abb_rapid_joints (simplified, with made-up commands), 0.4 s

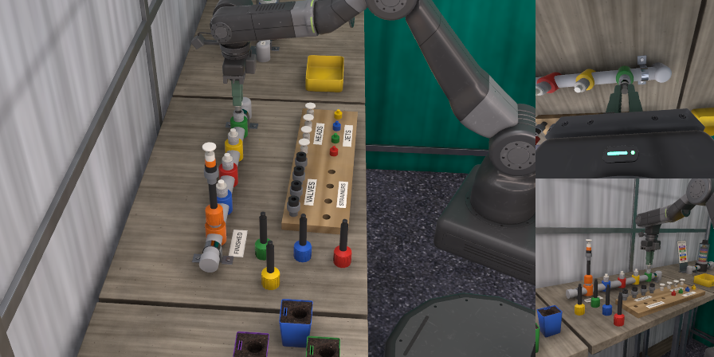R joints -19 49 52 0 79 -8, 685 145 112, 0 0 -100, 45 -89 0, 11. Torso joints 404. Base. Camera -189 1369 1063, 43 -66 -62, -84 -53 -1
MoveAbsJ [-18.9,49.1,51.7,0.0,79.1,-7.8], v10, fine, tool0;
g_MoveTo 11.4;
Set_torso [403.8];
Set_base [0.0,0.0,0.0];

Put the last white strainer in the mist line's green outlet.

MoveAbsJ [-18.8,49.4,52.3,0.0,78.2,-7.8], v20, fine, tool0;
g_MoveTo 7.9;
Set_base [0.0,0.1,0.0];
